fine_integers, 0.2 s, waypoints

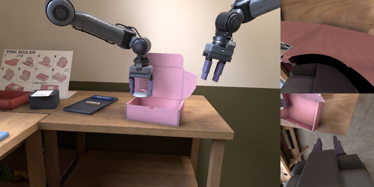R 229 -170 1002, 1 21 -98, 46 -87 -18, 40. L 282 120 905, 7 0 -100, -4 -100 0, 76. Base. Camera -635 -127 1130, 94 26 -24, 27 -96 2
22903,-16963,100168,-28568,-6961,-840,3979,28245,11971,90503,-31376,619,-1093,7647,0,0,0

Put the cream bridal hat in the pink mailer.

22845,-16963,100151,-28560,-6961,-828,3979,28420,6834,90403,-31396,628,-1130,7595,22,4,1
